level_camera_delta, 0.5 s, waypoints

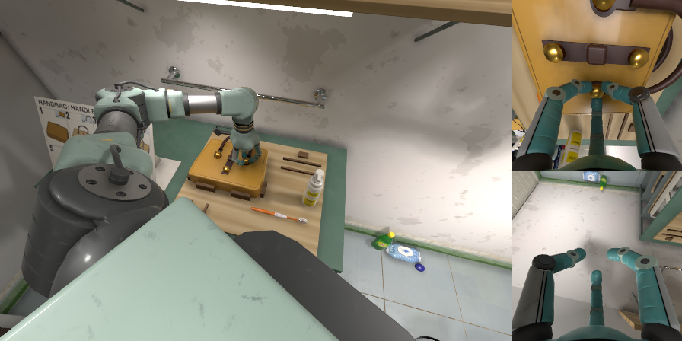R 526 270 61, 31 79 53, -76 -13 63, 38, tips 0 -27 147, 23 13 146, -23 13 146. L -37 605 505, 0 100 0, -31 0 95, 18, tips 0 16 147, 14 -8 146, -16 -9 147. Base. Head 42 53. Camera 695, 0 80 60, 100 0 0

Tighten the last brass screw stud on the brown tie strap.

R500500500500500500501t500500500i500500500m501501500 L501499501500535499486t500486493i487507492m518510490 B500500500 E499500
